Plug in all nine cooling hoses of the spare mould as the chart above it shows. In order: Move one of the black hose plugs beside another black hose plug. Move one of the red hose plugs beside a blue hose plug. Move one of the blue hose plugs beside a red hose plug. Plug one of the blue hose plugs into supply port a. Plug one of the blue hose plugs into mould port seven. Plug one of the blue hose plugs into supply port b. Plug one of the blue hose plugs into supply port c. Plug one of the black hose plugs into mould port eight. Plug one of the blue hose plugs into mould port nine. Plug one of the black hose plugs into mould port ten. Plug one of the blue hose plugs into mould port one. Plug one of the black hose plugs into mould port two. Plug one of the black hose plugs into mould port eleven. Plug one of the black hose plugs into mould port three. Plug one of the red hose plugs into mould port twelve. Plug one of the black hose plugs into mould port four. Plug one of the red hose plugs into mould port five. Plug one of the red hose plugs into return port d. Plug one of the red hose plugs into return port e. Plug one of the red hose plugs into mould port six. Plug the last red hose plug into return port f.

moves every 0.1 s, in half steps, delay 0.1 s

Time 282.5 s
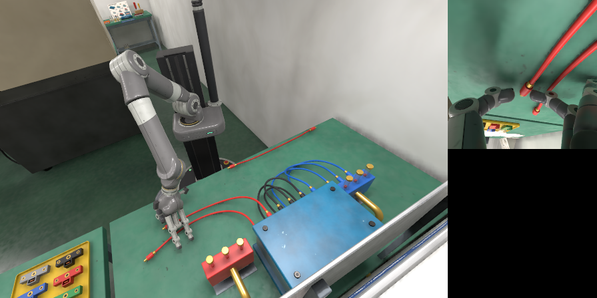C544 R411699351470589466575500433027t500474658i530623658m500524660r470623659e403566437

R507504502501514502500i500504495
R506504500500514500500i500504495
R506504500500514500500i500505495
R506504500501514502500i500505494
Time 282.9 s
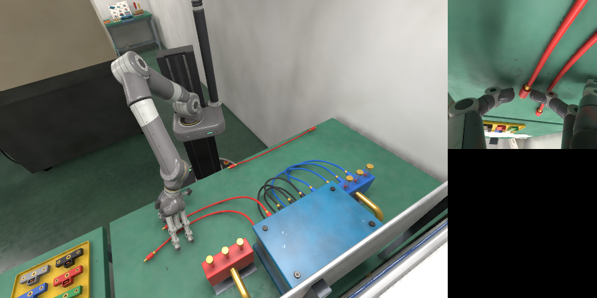C544 R412700351467589469567499426027t500474658i530624658m500524660r470623659e404567435

R507504502501514502500i500506493
R507502502501514502500i500504495
R507502502503516501500i500504494
R506506500503514501500i500505494
